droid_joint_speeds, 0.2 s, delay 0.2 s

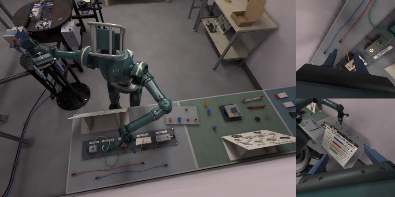R joints 63 79 -8 116 -49 88 -35, 330 -261 1361, 35 74 -58, 93 -19 32, 110. L joints 98 54 -103 96 72 -85 11, 530 349 1048, 23 29 -93, -50 -78 -37, 51. Torso joints 479. Base. Camera 665 489 2099, -46 -15 -88, -36 93 3

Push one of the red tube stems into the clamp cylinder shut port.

[0.00, 0.00, 0.00, 0.00, 0.00, 0.00, 0.00, 0.00, -0.14, -0.36, -0.19, -0.62, -0.02, -0.13, -0.91, 0.51, 0.000, 0.000, 0.000, 0.00]
